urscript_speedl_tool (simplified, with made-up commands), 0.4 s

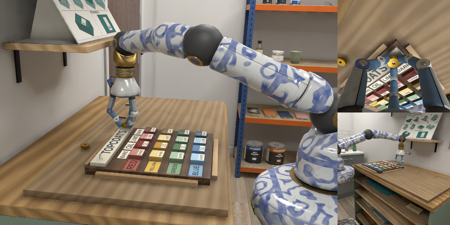R -128 353 1071, 1 100 -1, 99 0 17, 22, tips 0 -19 146, 17 9 146, -17 10 146. Base. Camera 418, 1 28 96, 100 -3 0

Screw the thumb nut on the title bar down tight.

speedl(in_tool([0.001, 0.000, -0.002, 0.00, -0.01, -1.28]), a=5)
rq_move(208)
set_thumb([0.000, -0.017, 0.005])
set_index([0.016, 0.010, 0.005])
set_middle([-0.013, 0.013, 0.004])
set_base([0.000, 0.000, 0.000])
